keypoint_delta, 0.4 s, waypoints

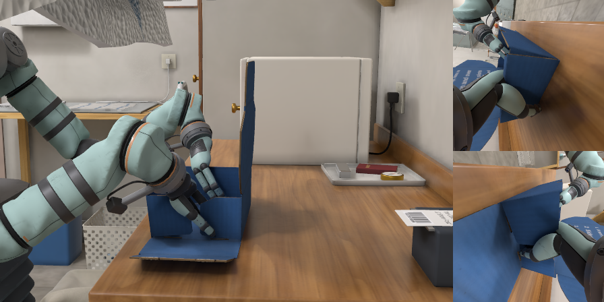R -27 281 892, 59 81 -5, 8 -1 100, 0, tips 12 34 104, 18 44 105, 2 42 105. L -14 277 1103, 52 85 -3, 7 -1 100, 28, tips 13 -19 104, 18 -60 105, 4 -60 105. Base. Camera 298, 0 17 99, 100 0 0

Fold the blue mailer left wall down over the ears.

R502507500500499499500499499t502530484i498479488m502489493 L497503502509496492508495501t500500500i500500500m501500500 B500500500
